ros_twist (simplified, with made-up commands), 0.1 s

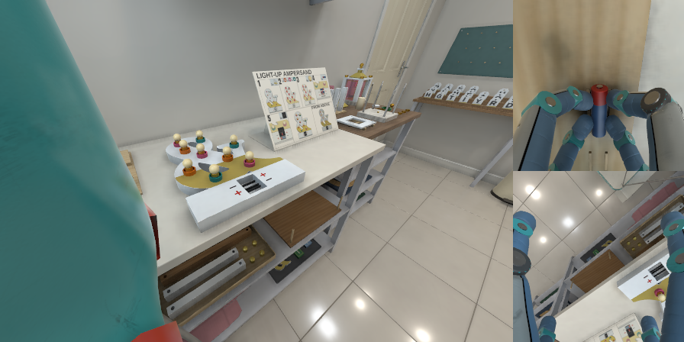R 351 47 383, 0 0 -100, 0 100 0, 126, tips 0 -73 123, 72 0 123, 0 72 123, -72 0 123. L -62 578 20, 0 1 -100, 69 -73 -1, 20, tips 0 18 122, 15 0 122, 0 -15 122, -17 0 122. Base. Head 52 34. Camera 131 69 319, 51 65 -56, 78 -62 0

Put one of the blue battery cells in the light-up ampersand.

right_twist: {linear: {x: 0.000, y: 0.000, z: 0.000}, angular: {x: 0.00, y: 0.00, z: 0.00}}
right_gripper: {position: 0.126}
right_thumb: {thumb_x: 0.000, thumb_y: 0.000, thumb_z: 0.000}
right_index: {index_x: 0.000, index_y: 0.000, index_z: 0.000}
right_middle: {middle_x: 0.000, middle_y: 0.000, middle_z: 0.000}
right_ring: {ring_x: 0.000, ring_y: 0.000, ring_z: 0.000}
left_twist: {linear: {x: 0.001, y: -0.001, z: 0.009}, angular: {x: 0.00, y: 0.00, z: 0.00}}
left_gripper: {position: 0.005}
left_thumb: {thumb_x: 0.000, thumb_y: 0.000, thumb_z: 0.000}
left_index: {index_x: 0.000, index_y: 0.000, index_z: 0.000}
left_middle: {middle_x: 0.000, middle_y: 0.000, middle_z: 0.000}
left_ring: {ring_x: 0.000, ring_y: 0.000, ring_z: 0.000}
cmd_vel: {linear: {x: 0.000, y: 0.000}, angular: {z: 0.00}}
head: {pan: 0.00, tilt: 0.00}
